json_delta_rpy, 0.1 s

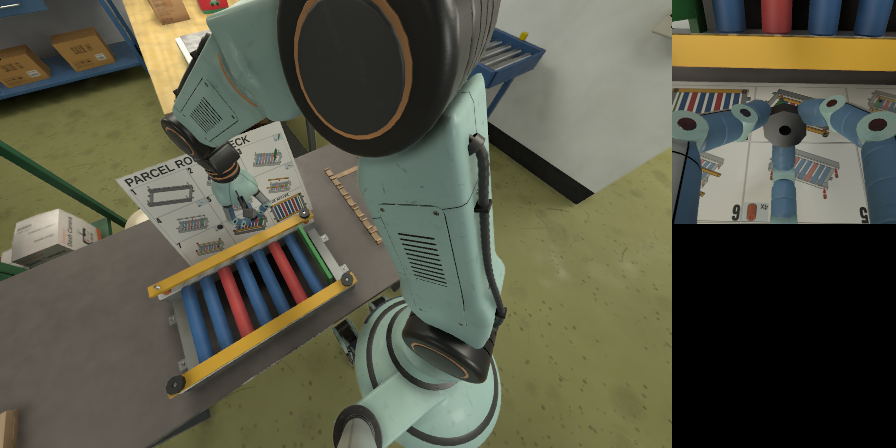R 411 203 154, -3 -1 -100, 48 88 -3, 24, tips 0 -19 146, 17 10 146, -18 10 146. Base. Head -31 60. Camera 30 176 645, 43 -26 -87, -51 -86 0

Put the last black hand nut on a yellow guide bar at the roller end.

{"arm": {"position": {"x": -3.8, "y": 24.0, "z": 0.1}, "rotation": {"roll": -0.1, "pitch": -0.1, "yaw": 5.5}, "grip": 0.06}}
